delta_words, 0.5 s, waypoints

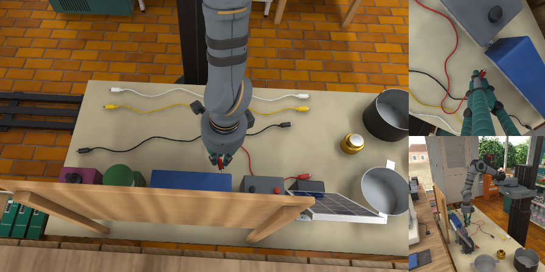R 44 720 280, 1 100 -4, -7 -4 -100, 19. Base. Camera 776, 0 90 44, 100 0 0

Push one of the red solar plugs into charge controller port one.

R left 1 down 2 near 17 cw 17 close 19 B500500500
